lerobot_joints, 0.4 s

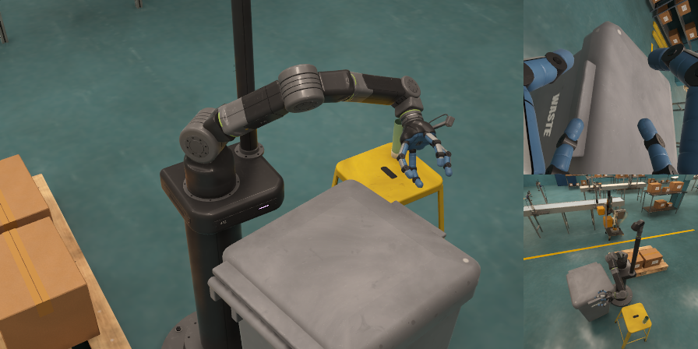R joints -37 50 51 86 82 -99 21, 412 456 961, 86 -27 -42, -20 -96 21, 97, tips 0 -57 147, 57 0 147, 0 57 147, -57 0 147. Camera 1562 -625 2183, -70 36 -62, 48 88 -4
{"j1.pos": -37.4, "j2.pos": 50.4, "j3.pos": 51.2, "j4.pos": 86.3, "j5.pos": 81.7, "j6.pos": -98.8, "j7.pos": 21.2, "grip.pos": 65, "thumb_x.pos": 0.0, "thumb_y.pos": -56.6, "thumb_z.pos": 146.8, "index_x.pos": 56.9, "index_y.pos": 0.0, "index_z.pos": 146.8, "middle_x.pos": 0.0, "middle_y.pos": 56.9, "middle_z.pos": 146.8, "ring_x.pos": -56.9, "ring_y.pos": 0.0, "ring_z.pos": 146.9}

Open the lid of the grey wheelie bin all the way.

{"j1.pos": -40.2, "j2.pos": 54.8, "j3.pos": 48.6, "j4.pos": 86.9, "j5.pos": 76.3, "j6.pos": -99.8, "j7.pos": 26.3, "grip.pos": 65, "thumb_x.pos": 0.0, "thumb_y.pos": -56.7, "thumb_z.pos": 147.2, "index_x.pos": 57.3, "index_y.pos": 0.0, "index_z.pos": 146.8, "middle_x.pos": 0.0, "middle_y.pos": 57.3, "middle_z.pos": 146.8, "ring_x.pos": -57.2, "ring_y.pos": 0.0, "ring_z.pos": 146.9}
